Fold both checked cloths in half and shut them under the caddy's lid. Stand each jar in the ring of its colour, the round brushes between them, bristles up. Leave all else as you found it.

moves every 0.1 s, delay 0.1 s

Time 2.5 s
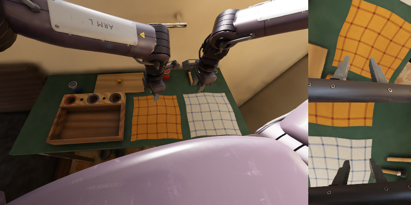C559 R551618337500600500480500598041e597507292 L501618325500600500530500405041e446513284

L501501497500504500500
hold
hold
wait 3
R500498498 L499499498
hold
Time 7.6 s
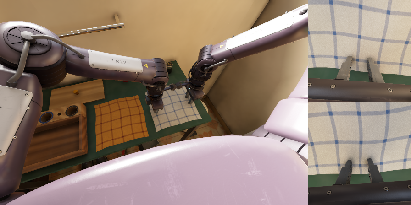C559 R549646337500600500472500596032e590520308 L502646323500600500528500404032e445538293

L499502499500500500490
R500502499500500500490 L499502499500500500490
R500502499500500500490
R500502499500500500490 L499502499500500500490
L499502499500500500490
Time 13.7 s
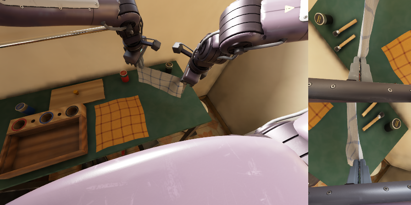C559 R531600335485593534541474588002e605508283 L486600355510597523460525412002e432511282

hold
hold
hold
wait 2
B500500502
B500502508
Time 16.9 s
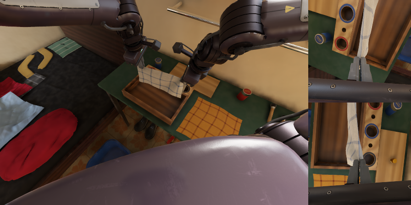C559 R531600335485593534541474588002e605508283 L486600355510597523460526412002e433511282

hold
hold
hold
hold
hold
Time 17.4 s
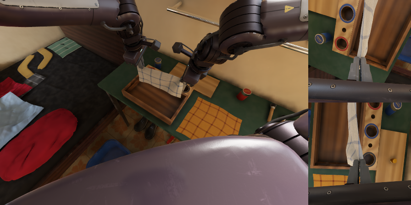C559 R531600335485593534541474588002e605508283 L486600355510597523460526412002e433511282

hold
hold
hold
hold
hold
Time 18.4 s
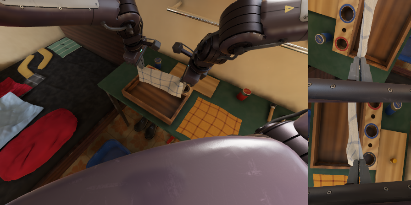C559 R531600335485593534541474588002e605508283 L486600355510597523460525412002e433511282

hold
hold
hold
R498499501501504501500 L501499508500505500500
R497500504501508502500 L504500518500510500500
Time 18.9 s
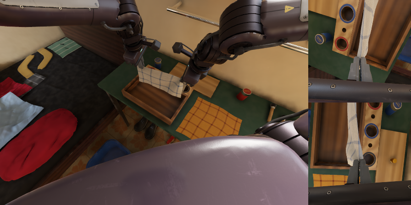C559 R531600335485593535542474587002e605508283 L486600356511597523459525413002e433511282

R497505506501511502500 L506505523501512500500
R497511505501511502500 L506511523501511500500
R497521503501507502500 L503521514500507500500
R498530499 L500530503
R497533494499500501500 L496533495500500501500
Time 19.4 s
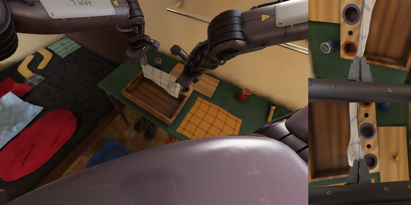C559 R530608338487591538556475579002e600507289 L489607366514597520444525421002e441518287

R494532490498500502500 L493532491498500502500e497522508
R491530484496500503500 L489530485496500503500e496518506
R487528480495499503500 L486528480495500503500
R485526477494499504500 L484525478495500504500
R484524475494500504500 L483523477495500504500
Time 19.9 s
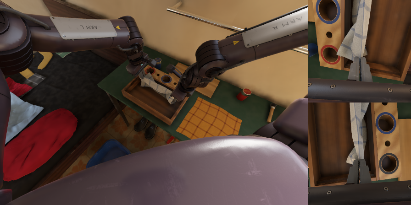C560 R525625331483593533557482580002e595512299 L484625359510598514443518420002e438526290

R484523475494500504500 L484523476494500504500
R484523476494500504500 L484522477494499504500e495514503
R486521479495500504500 L486521480495500504500e496514503
R488518481495500504500 L488518483496500504500e499512503
R491515484496499503500 L490515485496500504500e502508502
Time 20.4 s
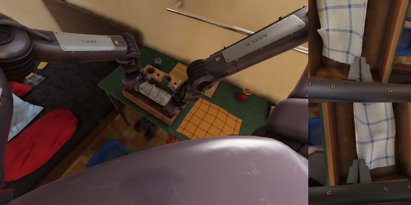C560 R517637319476594523558495581002e589519308 L477637348503600504442505419002e434531291

R493513487497499502500 L492512488497500503500
R496507492498500501500 L495507493498500501500
hold
hold
hold
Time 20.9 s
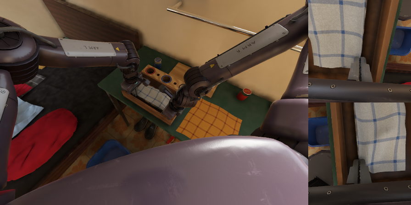C559 R514642316474595519558499582002e587523311 L474642344500600500442500418002e434534291

R500500499499500500516 L499499499500500501516
hold
R500500499500500500500
hold
hold
R499499499 L500499499
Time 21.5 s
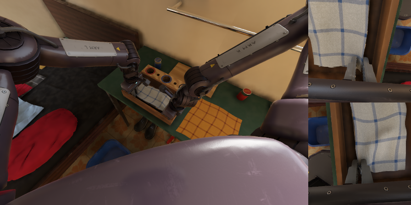C559 R515642316474595519558500582013e587524311 L474642344500600500442500418018e434534291

hold
hold
hold
R499497499 L499497498
R499493499e500495501 L499493498e500496500
R499489499e499490501 L500489499e501491501
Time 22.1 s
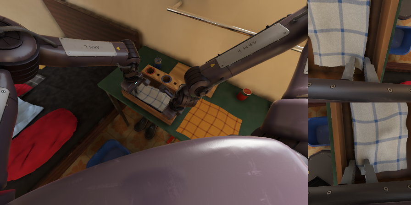C560 R514641315474595519558500582018e587524311 L474641344499600500442500418018e435534291

R500485499e499485501 L500485499e502487501
R500482499e500482501 L499481499e501484501
R499477499e500479500 L499477499e500480500
R499474499e501477498 L499474498e500478500
R500475499e501478498 L500475498e500479500
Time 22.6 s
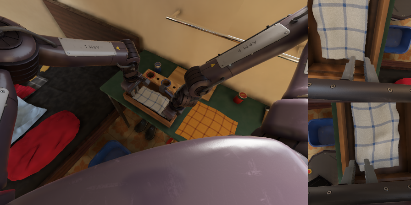C559 R514641315473595519558500582018e587524310 L474641344500600500442500418018e434535291

R500478499e500480500 L500478499e501481501
R500479498e499479501 L500479499e502481501
R499478499e499479501 L499479499e502480501
R499478499e499479501 L499478499e501480500
R499478499e499479500 L499478498e501481500
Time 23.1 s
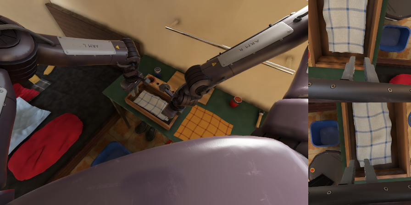C559 R514640315473595519558500582018e588524310 L474640344499600500442500418018e434534291

R499481498e499482501 L499481498e501483501
R500481498e499482501 L500480499e502483501
R500480499e499481501 L500480499e502482501
R499479499e499480501 L500479499e501481501
R499478499e499479500 L499478498e501480500
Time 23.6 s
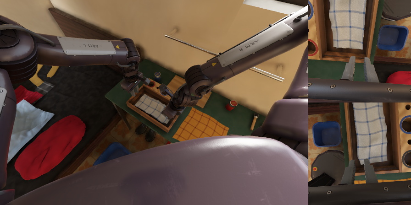C559 R515640315474595519558500582018e587524310 L474640344499600500442500418018e434534291

R499481499e499481500 L499480498e501482500
R500482499e500483500 L499482498e501485501
R500482499e500483501 L499482499e501484501
R499480499e499481501 L499480499e502482501
R499481498e499481501 L500481499e502483501
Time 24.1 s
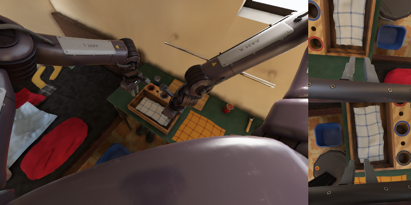C559 R515640315474595519558500582018e588524310 L474640344500600500442500418018e434534291

R499481498e499482501 L500481498e502483501
R500481498e499482501 L499481498e501483501
R500479499e500480501 L499479499e501482501
R499477499e500478500 L499477499e501480500
R499479499e499480500 L499479498e502481500
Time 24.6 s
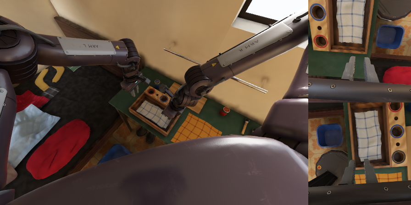C559 R515640315474595519558500582018e588524310 L474640344500600500442500418018e434534291

R499481498e499482501 L499481498e502483501
R499482498e499482502 L499482498e502484501
R499483499e498483502 L499483499e502484501
R500487499e498486503 L499487499e503487502
R500492499e498491502 L500492498e502492502
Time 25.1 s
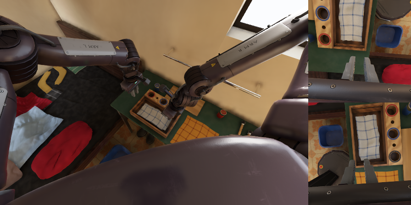C559 R514641315474595519558500582018e587524310 L474641344500600500442500418018e434534291

R499496499 L500496498
hold
hold
hold
R507504495500500499523 L500504495500498499523
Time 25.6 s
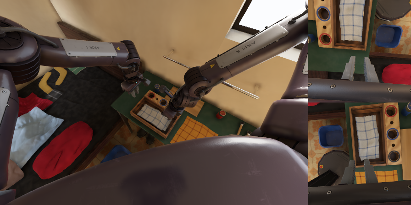C559 R514642315474595519558500582018e587524311 L474642344499600500442500418018e435534291

R516510492499500499500 L501510493500496499500
R526516488498500498500 L502516490500494500500
R535521485498501496500 L504521488500493500500
R539524484497501496500 L505524486501492500500
R540525483497500496500 L504525486501492500500
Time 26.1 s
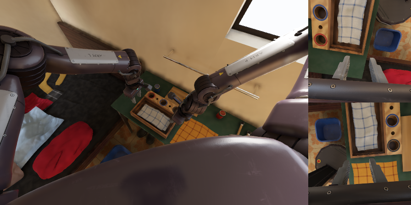C559 R528650310478596516558500581041e594528308 L475651340500600500451500413041e433539292

R539525483498500496500 L504525486500492500500
R539526482497501496500e517512489 L504525486500491500500
R540526482497501496500e514510490 L504525485500491500500e498526501
R540525483497500495500 L504526485500492500500
R540525483497500495500 L504526486500492500500
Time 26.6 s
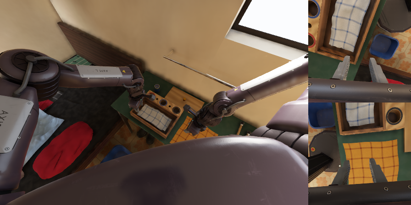C559 R550666301485598510559500581041e605535301 L478665333500600500466500406041e432550293

R540525483497501496500 L504525487501491500500
R541525483498501496500 L504525486501491500500
R541525483498501496500e516517482 L505525485500492500500
R540525483497501496500e525521468 L505525486500492499500
R540525483497500496500e532526451 L504525486500491499500
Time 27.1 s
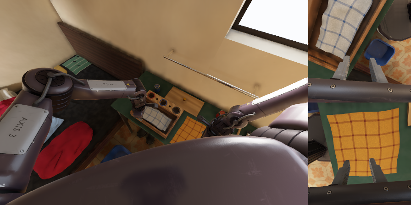C559 R573680292493600505560500580041e613543293 L481680326500600500481500402041e433562291

R538523484498500496500e530530439 L503524486500492500500
R535520484498501496500e521528443 L504521487501493500500e503524494
R526515487498500497500e510518466 L503516491501494500500e501521493
R517509491498500497500e502509487 L500511494500496500500
R506503498
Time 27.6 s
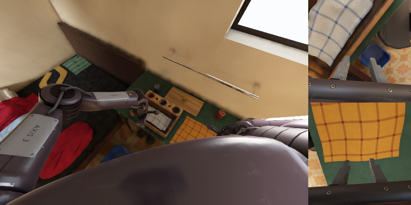C559 R590692285499600501560500580041e625556268 L482692321500600501495501400041e434574290

R501500499 L499501499
R500499499
hold
hold
hold
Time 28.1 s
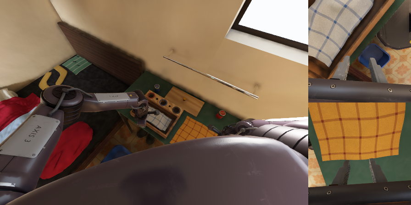C559 R591693285500600500560500580041e625557266 L483692320500600500496500400041e434575289

hold
R499499501 B500500499
R498499501 B500500497
R497499501500499500500 B500499495
R496499501500498500500 B500499494
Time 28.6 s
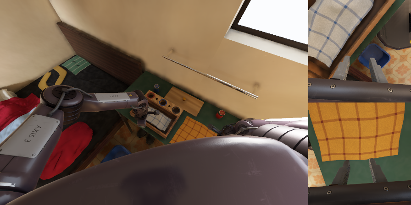C559 R591693285500600500560500580041e625558266 L483692320500600500496500400041e434575288

R496499503 B500499493
R495498504500498500500 B500500491
R493498504500498500500 B500499490
R492499505500498500500 B500499489
R492499506501497500500 B500499487
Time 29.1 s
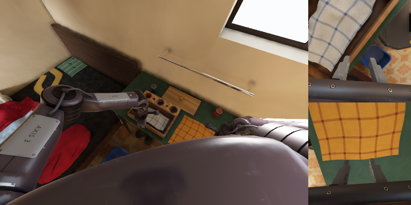C559 R588692288500600500557500582041e625561263 L483692320500600500496500400041e434575288

R492499506501497500500 B500499486
R491499506500497500500 B501499485
R490499508500497500500 B501498484
R489499509500497500500 B500498482
R488499509500496500500 B500498482
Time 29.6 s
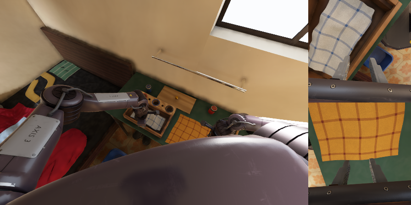C559 R583692293500600500553500585041e625567259 L483692320500600500496500400041e434575288

R488499508500496500500 B500499481
R487499508500496500500 B500498480
R486499508500496500500 B500498479
R486499510500496500500 B500498478
R485499510500495500500 B500498477
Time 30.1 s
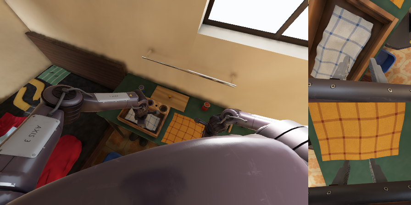C559 R577692298500600500546500589041e622576258 L483692320500600500496500400041e434575288

R484499509501495500500 B500498477
R484499509501496500500 B501498477
R484499509500496500500 B501498477
R483499509500495500500 B500498476
R483499508500495500500 B500498476
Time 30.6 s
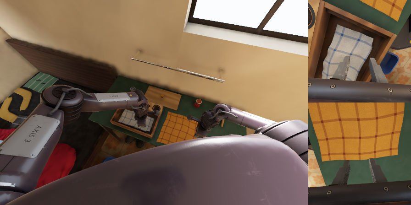C559 R568692304499600500538500593041e617585259 L483692320500600500496500400041e434575288

R483499507500495500500 B500498476
R483499508500495499500 B500498476
R482499508500495499500 B500498476
R482499507500496500500 B501498476
R482500507500496500500 B501498476
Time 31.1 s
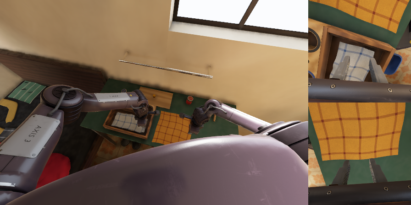C559 R559692309500600500528500596041e611594263 L483692320500600500496500400041e434575288

R482500507500495500500 B500498477
R483499506501495500500 B500498477
R483498505501496500500 B500498478
R484499504500496500500 B500498478
R484499504500496500500 B500498479
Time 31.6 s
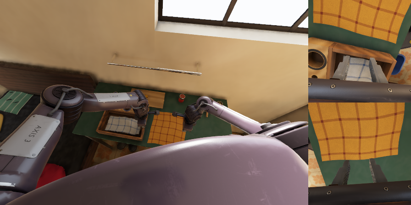C559 R549692313500600500520500598041e605600266 L483692320500600500496500400041e434575288

R484499504500496500500 B500498480
R485499504500496500500 B500498481
R486499504500496500500 B500498482
R487499503500497500500 B501499483
R487499502500497500500 B501499484
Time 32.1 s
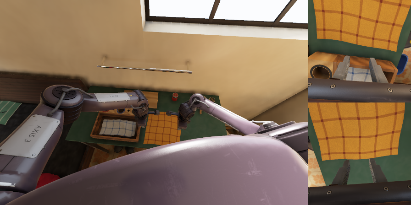C559 R541692316500600500513500599041e599605270 L483692320500600500496500400041e434575288

R487499502500497500500 B500499485
R488499502500497500500 B500499486
R491499500501498500500 B500499487
R491500500501498500500 B500499489
R492500501500498500500 B500499491
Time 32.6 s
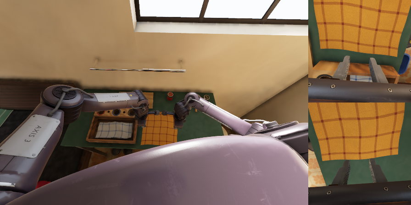C559 R536692317500600500508500600041e595607272 L483692320500600500496500400041e435575288

R493499501500498500500 B500499492
R494499500 B500499493
R495499500500499500500 B500499494
R496499499 B500500495
R498499499
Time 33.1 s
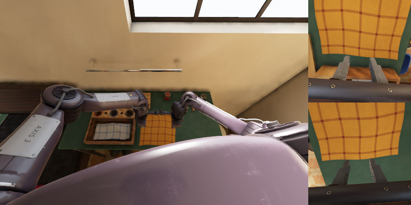C559 R532692318500600500505500600041e592608273 L483692320500600500496500400041e435575288

R499499499
hold
hold
hold
hold
R500510498 L499510498e503511496
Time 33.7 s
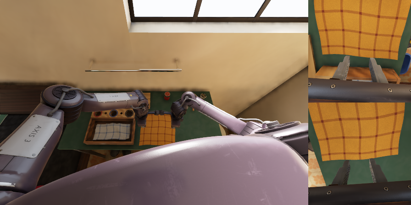C559 R532692318500600500505500600041e592609273 L483692320500600500496500400041e435575288

R501521498 L499521498e507522492
R501530498500499500500 L499530497500499500500e512527489
R501533498 L499534497e515530486
R500529498501499500500 L499530498e515528486
R500523499 L498523498e514521488
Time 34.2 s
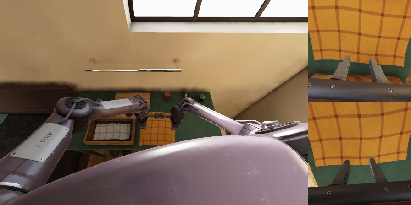C559 R533705317500600499504501600041e590610273 L483705319500600500496500400041e439586284

R500516499 L499515498e513513492
R499510498 L499510498e511508494
Le507504498
R499500499 L500500499
R500500499
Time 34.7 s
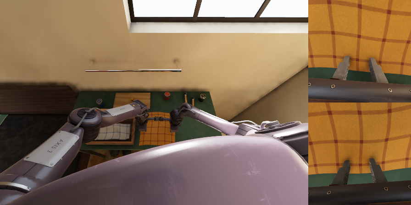C559 R533713318500600500503500600041e588611273 L483713319500600500496500400041e444593280

hold
R500500499500500500490 L500500499500500500490
R500501499500500500490 L500501499500500500490
R500502499500500500490 L499502499500500500490
R500502499500500500490
R500502500500500500490
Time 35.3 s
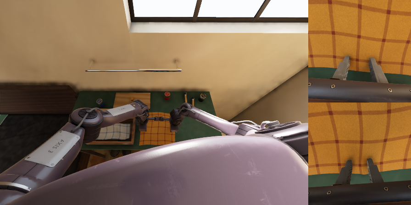C559 R533713318500600500503500600032e588611274 L483713320500600500496500400041e445593280

R500502500500500500490 L499502499500500499490
R500502499500500500490 L499502498500500499490
R500502499500500499490 L499502498500500500490
R500502499500500500490 L499502498500500500490
R500502498500500500490 L499502498500500500493
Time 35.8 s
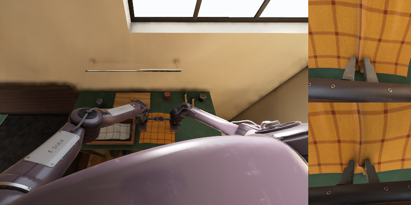C559 R533713318500600500503500600022e588611274 L483713320500600500496500400015e445593280

L499502498500500500493
R500502499500500500493
R500502499500500500493
R500502499500500500493
hold
